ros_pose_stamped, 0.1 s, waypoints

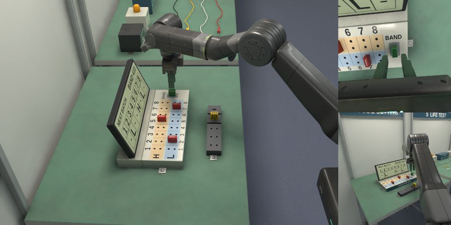R 640 -443 97, 0 0 -100, -5 -100 0, 28. Base. Camera 544 747 947, 7 -77 -64, -100 -4 -7
pose: {position: {x: 0.6402, y: -0.4432, z: 0.0973}, orientation: {x: 1.000, y: -0.025, z: 0.002, w: 0.002}}
gripper: {position: 0.0277}
base: {forward: 0.0000, left: 0.0000, turn_left: 0.000}

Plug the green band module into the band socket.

pose: {position: {x: 0.6319, y: -0.4431, z: 0.1209}, orientation: {x: 1.000, y: -0.028, z: 0.000, w: -0.001}}
base: {forward: -0.0005, left: 0.0007, turn_left: 0.000}
